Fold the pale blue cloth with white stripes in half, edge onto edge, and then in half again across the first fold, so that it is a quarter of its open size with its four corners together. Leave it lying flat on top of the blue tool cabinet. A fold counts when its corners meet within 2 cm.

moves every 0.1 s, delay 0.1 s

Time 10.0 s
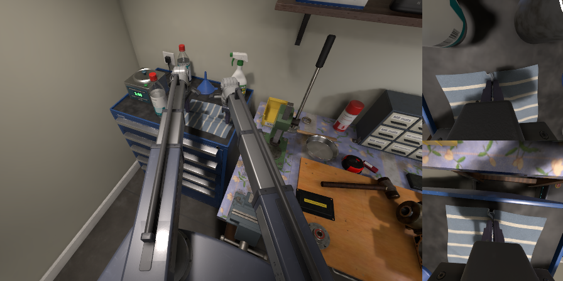C550 R521678433505599512462513409002e523616402 L467678456505599512538487592003e465616425

R501488499519500492500 L500488500519500493500
R501484499519500492500 L500484498520500492500
R501481500520500492500 L501481499520500492500
R501478501519500492500 L501478500519500492500
R501476502519500492500 L502476503518500492500
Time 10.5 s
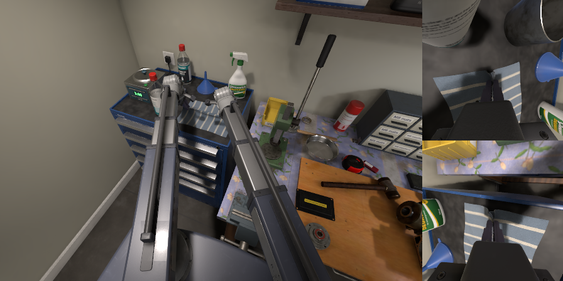C551 R522672433517589542465546418002e517616384 L467672456517589542534454582003e459616406

R504473507519500492500 L504473507519500492500
R506471511519500492500 L506471512519500493500
R508470516519500493500 L507470516519500493500
R509470518517500493500 L509470519517500493500
R510471522516500494500 L510471521516500494500
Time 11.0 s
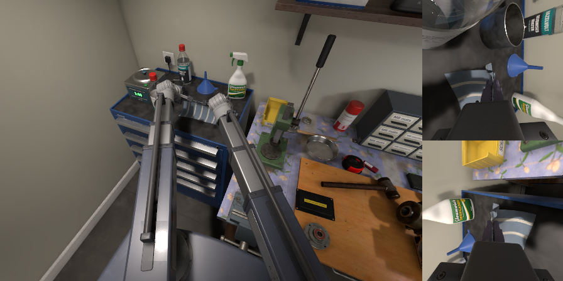C551 R524659438528569567473573437002e513616372 L469659461528569567527428564003e455616395

R511472524514500494500 L511472524515500494500
R512473527513500494500 L512473526513500495500
R512475527512500495500 L512475527512500495500
R511479523510500496500 L510479523510500496500
R508485516507500497500 L508485517507500497500
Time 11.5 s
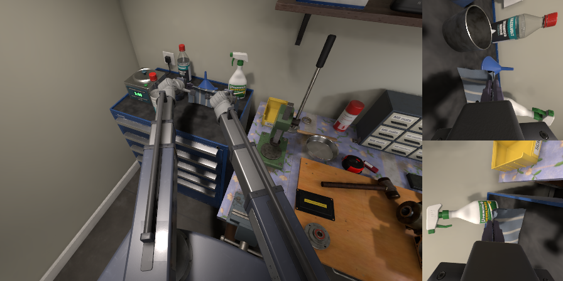C551 R529647451533550580481587454002e514616375 L474647474533550580519413546003e456616398

R504491508 L505491508
hold
R501498499501500500500
R501498499 L500498499
hold
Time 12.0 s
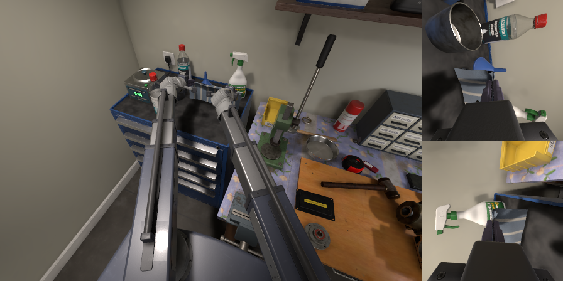C551 R530645454534545582483589458002e515616378 L476645477534545582517411542003e457616400

hold
L501498499
L501498499501500500500
R501498498
L501498499
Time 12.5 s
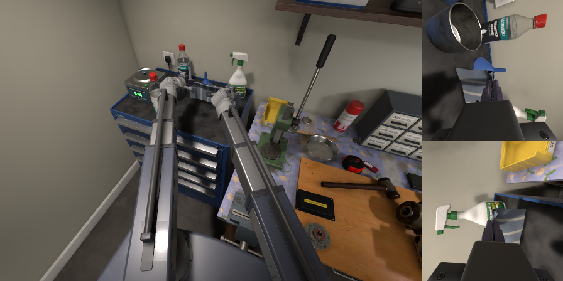C551 R530645454534545582483589458002e515616378 L476645477534545583517411542003e457616400

hold
hold
hold
hold
hold
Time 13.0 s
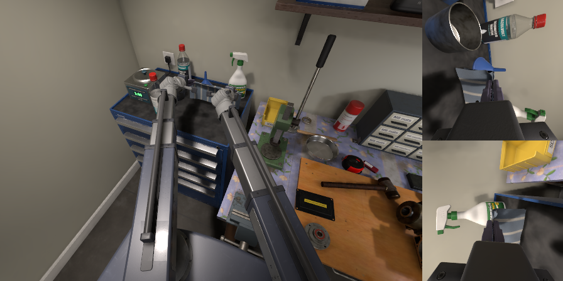C551 R530644454534545582483589458002e515616378 L476644477534545583517411541003e457616400

hold
hold
hold
R499504495498500501500 L499504494497500501500
R497510490495500503500 L496510489494500502500
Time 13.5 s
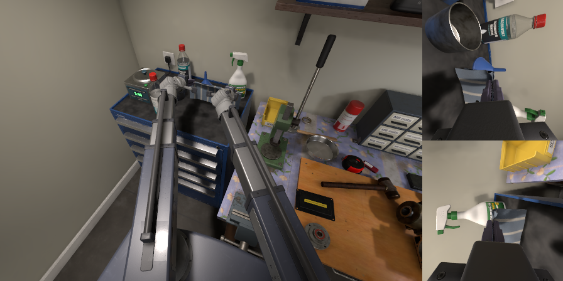C551 R530645454534545582483589458002e515616378 L476645477534545583517411542003e457616400

R494517484492500504500 L494516484491500504500
R492521481489500505500 L492520481489500505500
R491524478487500505500 L491523478487500505500
R491525476486500506500 L490525475486500506500
R491527474485500506500 L490527474485500507500
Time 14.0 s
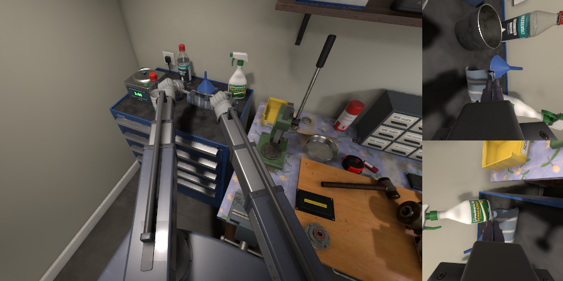C551 R527653447531559575477581446002e514616375 L473653470531559575522419554003e456616398

R490528473483500507500 L490528472483500507500
R490527473483500507500 L490527473483500507500
R490525475483500507500 L490524475483500507500
R491522477484500507500 L491521477484500507500
R492519479484500507500 L492519479484500506500
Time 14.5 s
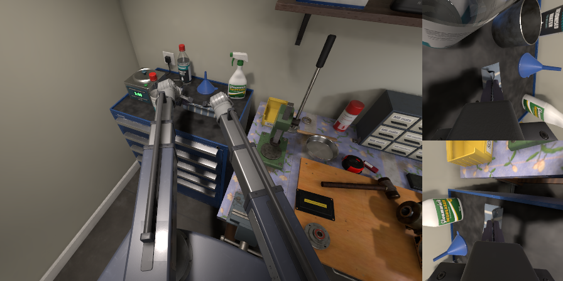C551 R521667433522581554469558425002e514616374 L467667456522581554531442575003e456616397

R494516481486500506500 L493516481485500506500
R494513483487500505500 L494513484487500506500
R495511485488500505500 L495510485489500505500
R495509487489500505500 L496508486490500504500
R497506489492500504500 L497506489492500503500
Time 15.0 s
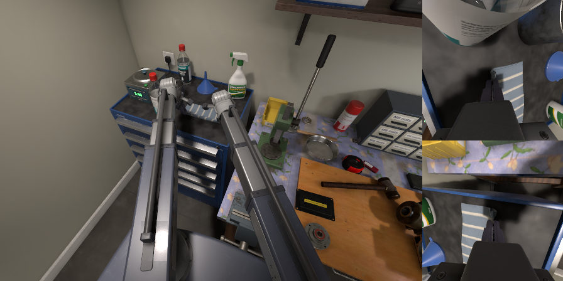C551 R518674425514593534464537414002e515616378 L463674447514593534536463586003e457616401

R497503492494500502518 L498504492494500503517
R499501495 L499501496496500502500
L500499498
hold
hold
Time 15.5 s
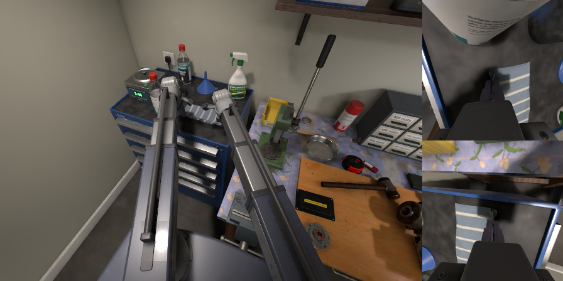C551 R517676422512595528463530412007e515616380 L462676445511596527537471588010e458616403

hold
hold
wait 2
R500496498504500499500 L500495499505500498500
R499492496508500497500 L500491498510500496500
R498489494512500496500 L499487496513500495500
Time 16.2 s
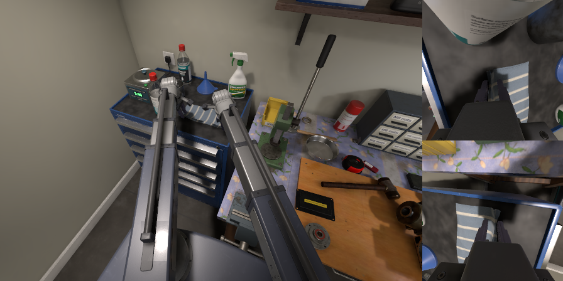C551 R517676422512595529464531412020e515616379 L462676445512595528537469588020e457616402

R498487495512500495500 L499486495513500494500
R500488497510500496500 L498488495510500496500
R500490498507499496500 L499491494507500498500
R498493501504496496500 L498495493504503500500
R495496504502492494500 L497497491503506502500
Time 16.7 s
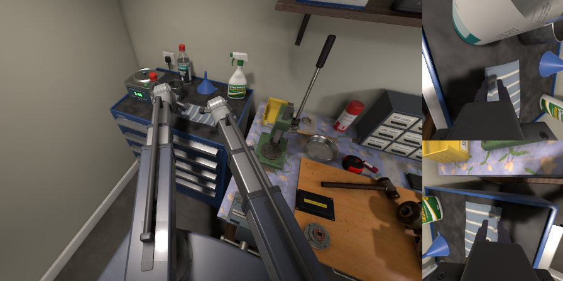C551 R516671420519587545468549419020e512616368 L462671443519587546534451580020e453616390

R493497508499487493500 L496499490502509505500
R491498510498484491500 L497499489502510506500
R490498511497482490500 L497499489502511506500
R490498511497482489500 L497499490502511505500
R490498511497482489500 L497499491502509505500
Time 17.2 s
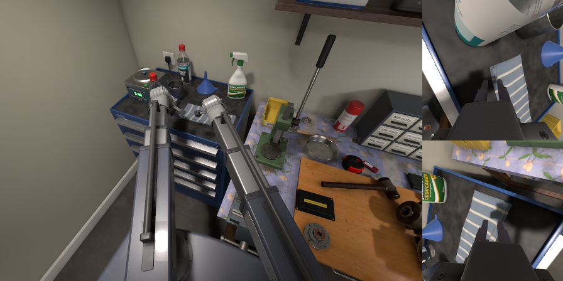C551 R512670425520586548495550413020e508616370 L459671438519587546550451571020e452616385

R490498511496482489500 L497499492502508505500
R490498511496482490500 L498499493502507504500
R490498511497482490528 L498499493502507503500
R490497512497482489500 L498499493501507503500
R489497511497482489500 L497499492501507504500
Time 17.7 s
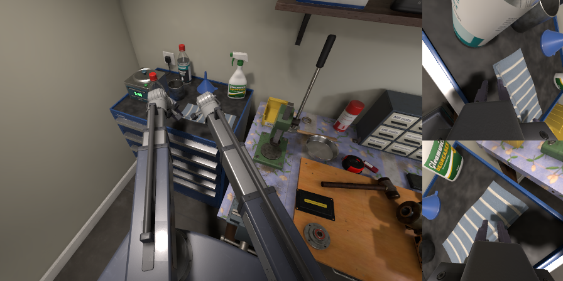C551 R507669430520585549527543414020e502616375 L458670435519587546561453563020e450616381

R489497511496482489500 L498498493501506504500
R490497511496482489500 L498498493501505504500
R490497511497482489500 L499498495501505503500
R490497511497482489500 L499499495501504502500
R490497511497483489500 L500499496501503502500
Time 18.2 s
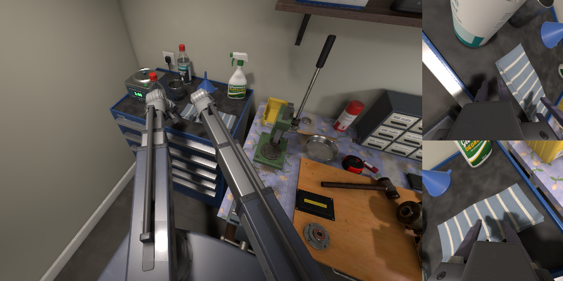C551 R501669436521584550563528427048e497616381 L457671431519587546571456555020e450616378

R490497511497483489500 L500499497501503501500
R490497511497483489500 L500499498
R490497511497483488500
R491497510497484489500 L501499499500500501500
R492498509497486491500
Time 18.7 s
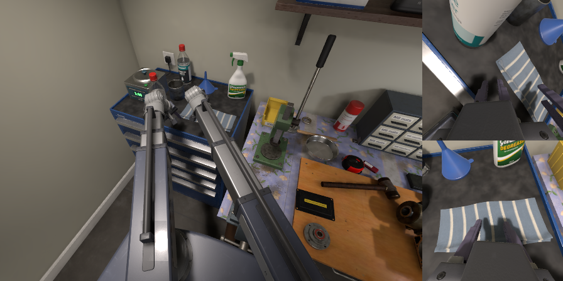C551 R496668442523582552585509448048e492616385 L456670430520587546573456552020e449616377

R495498507498490493500
R496498504499493495500
hold
hold
R501499500
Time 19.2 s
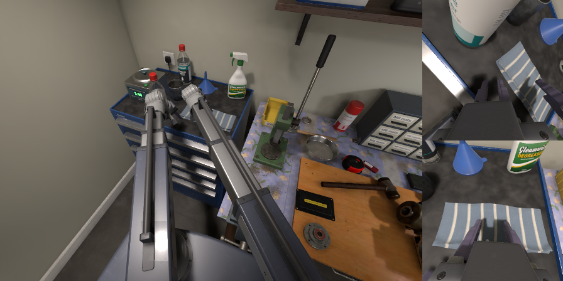C551 R493667445523582553592500460048e488616388 L456671430519587546573457552020e449616377

hold
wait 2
R501504499496500502500
R501509500492500503500
R502513501489499505500
R501514500487499505500
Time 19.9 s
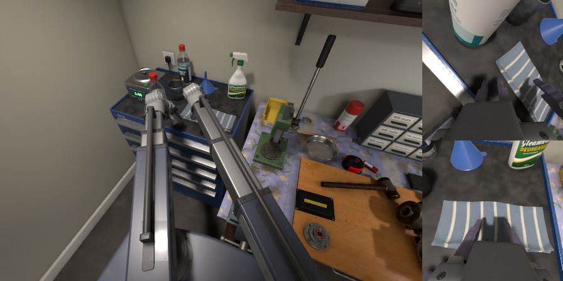C551 R493670445521586547592500460048e489616391 L456671430519587546573456552020e449616377

R501513499486500506500
R500512500486500506500
R501510500486500506500
R501508500487500506500
R501507499486500506500
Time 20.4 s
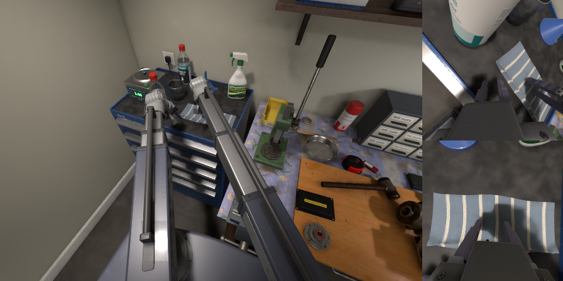C551 R494676445513595529592500461048e494616403 L456671430519587546573456552020e449616377

R501506499485500507500
R500504499486500506500
R500502499488500505500
R500501500491500504500
R500500500493500503500
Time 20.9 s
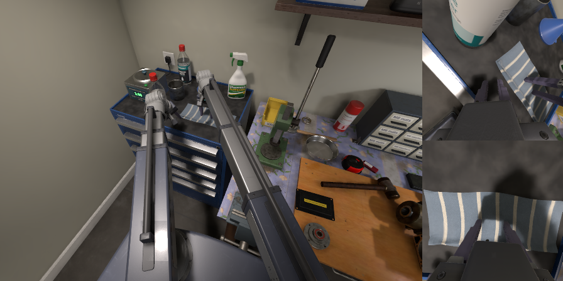C550 R494679445502600505592500461048e499616417 L456670430519587546573456552020e449616377

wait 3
R500500500500500500495
R500500500500500500490
R500500500500500500490
R500500500500500500490
R501500500500500500490
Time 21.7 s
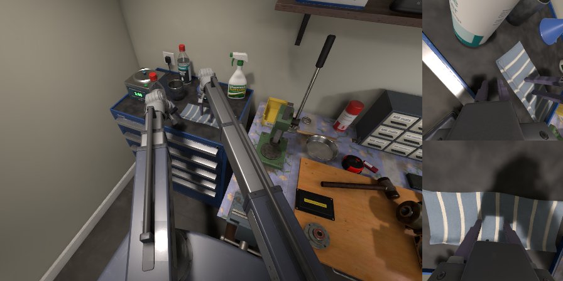C550 R494679446500600500592500461045e500616422 L456670431519587546573456552020e449616377

R501500500500500500490
R501500500501500500490
R501500500501500500490
R500500500500500500490
R500500500500500500490
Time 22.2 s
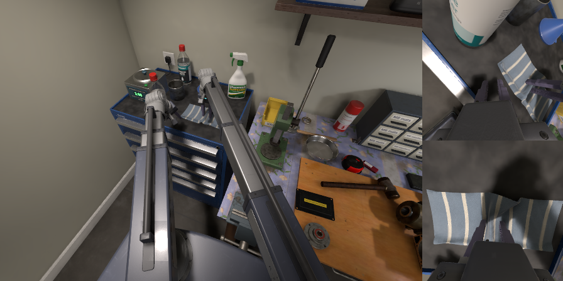C550 R494679445500600500592500461029e500616421 L456670431519587546573456552020e449616377

R500500501500500500490
R500500501501500500490
R500500501500500500494
R500500501500500500494
hold
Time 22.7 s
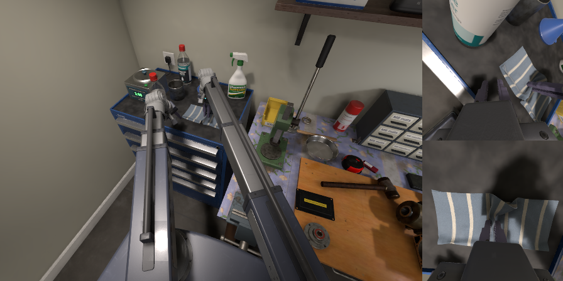C550 R494679445500600500592500461009e500616421 L456670431519587546573456552020e449616377

hold
hold
R500500501503500504500
R500499501505501508500
R500498501506501512500
R500496501506500515500
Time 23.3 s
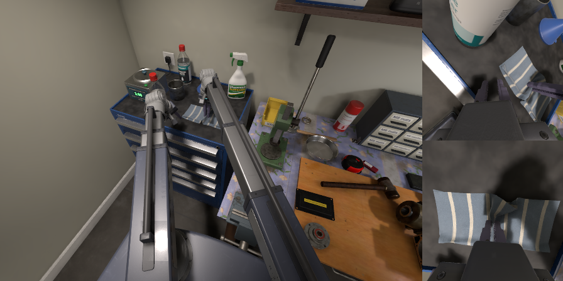C550 R494678445495600502592505461007e503616420 L456670431519587546573456552020e449616378

R500493501508500517500
R500489501509500518500
R501485499509500518500
R501482499508500519500
R501480500508500518500
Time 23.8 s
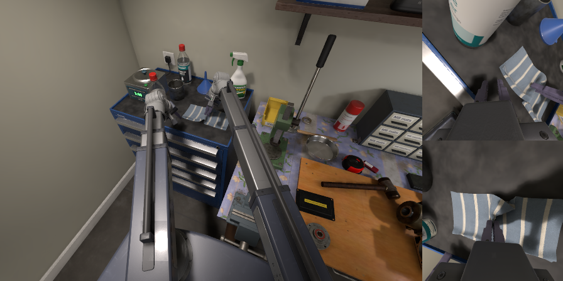C551 R493675445469594514587534463003e517616412 L456671430519587546573456552020e449616377

R500478500508500518500
R497476501508500518500
R494473502508500518500
R490471504508500518500
R487469505508500518500
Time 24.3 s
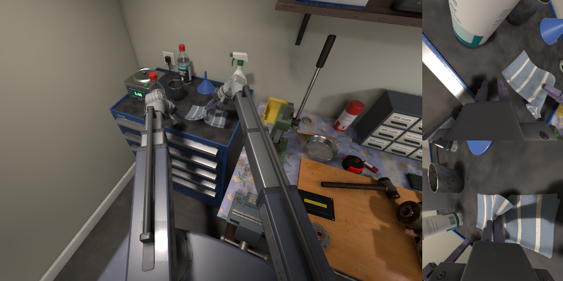C551 R493666446445580524574560469003e531616405 L456671430519587546573456552020e449616377

R486470506507500517500
R484470506506500516500
R481471507506500515500
R478472508506500514500
R476473509506500512500
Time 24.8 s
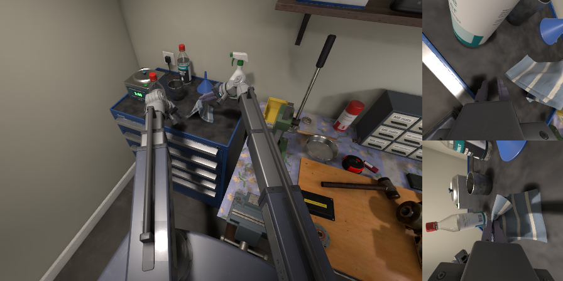C551 R485651449424556533551583478003e534616403 L456671430519587546573457552020e449616377

R476475509505500511500
R481480508504500509500
R487486505502500506500
R494492502501500503500
hold
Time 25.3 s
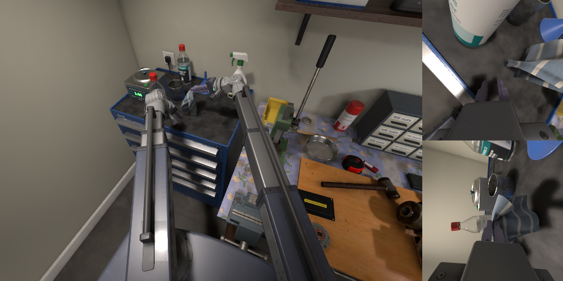C551 R475642453416540537537592485003e530616405 L456671430519587546573457552020e449616377

hold
hold
hold
hold
hold
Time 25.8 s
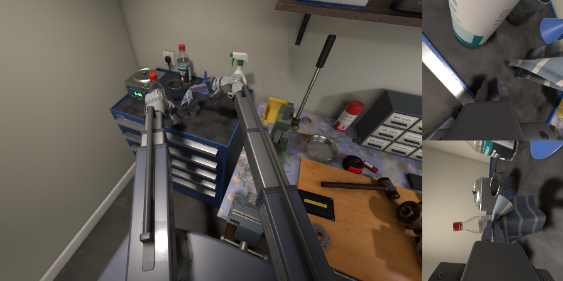C551 R474641454416539537536592485003e529616405 L456671430519587546573457552020e449616377

hold
hold
hold
hold
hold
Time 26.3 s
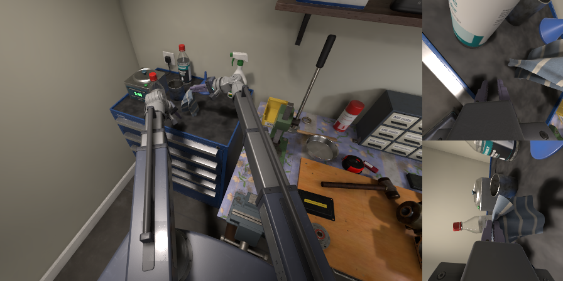C551 R474641454416539537536592485003e529616405 L456671430519587546573457552020e449616377

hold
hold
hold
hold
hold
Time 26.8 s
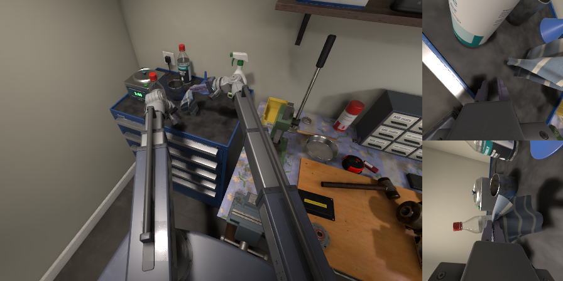C551 R474641454416539537536592485003e529616405 L456671430519587546573457552020e449616377

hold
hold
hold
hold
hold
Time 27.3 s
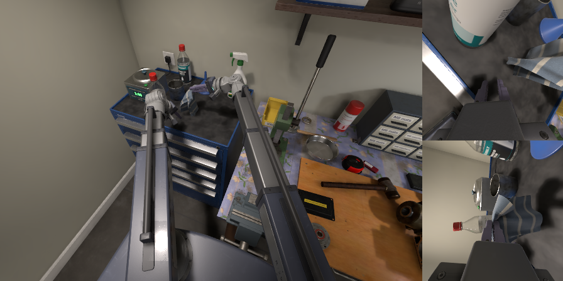C551 R474641454416539537536592485003e529616405 L456671430519587546573457552020e449616377

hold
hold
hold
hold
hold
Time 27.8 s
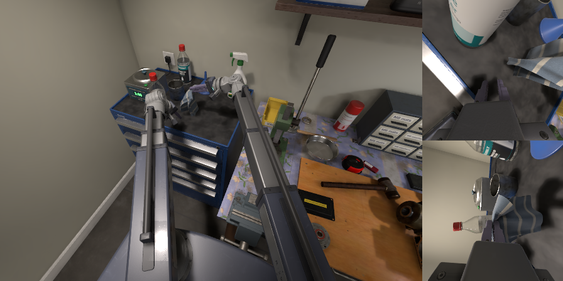C551 R474641454416539537536592485003e529616405 L456671430519587546573457552020e449616377

R506504497499500498500
R512511494498500495500
R519518492496500491500
R523523490495499489500
R526526489494499487500
R529528487494500485500
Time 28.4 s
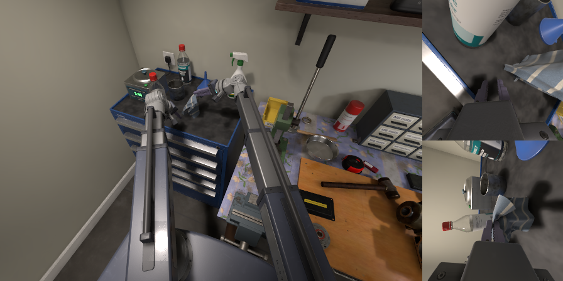C551 R480647451420550534546587481003e532616404 L456671430519587546573456552020e449616377

R531530486493500483500
R533532485492500482500
R532530487492500482500
R530528487492500482500
R527525488493500482500
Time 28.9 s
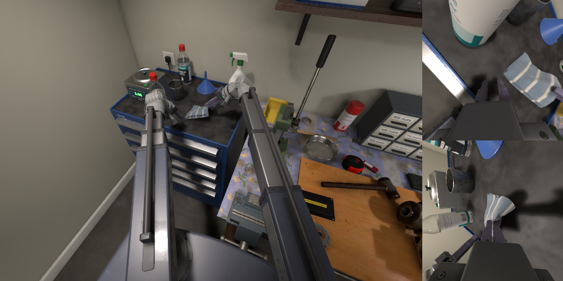C551 R495662445437573527567568471003e536616403 L456671430519587546573457552020e449616377

R525522489493500483500
R522518490494500485500
R520514491494500486500
R518512492495500487500
R516510493495500488500
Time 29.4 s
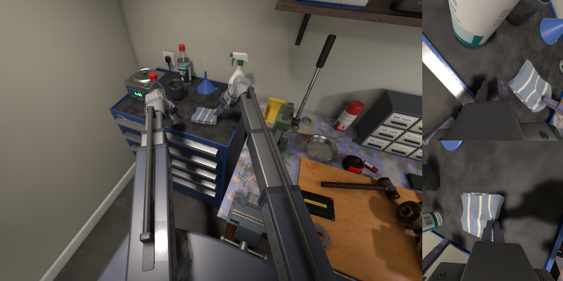C551 R506672440459590517583544465003e534616404 L456671430519587546573457552020e449616377

R513507494496500491500
R509504496497500494517
R505501498499500497500
hold
R501499499
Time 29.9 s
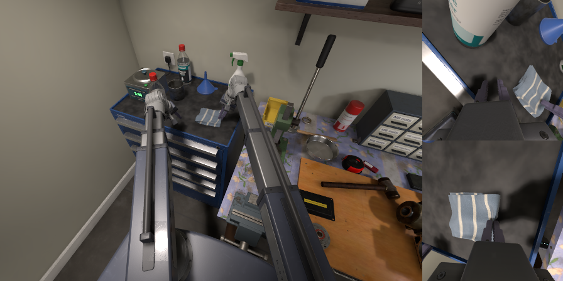C551 R512676437472595512588530463003e532616405 L456671430519587546573457552020e449616377

hold
hold
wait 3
R501495499502500505500
R501491498504500510500
R502489498505501512500
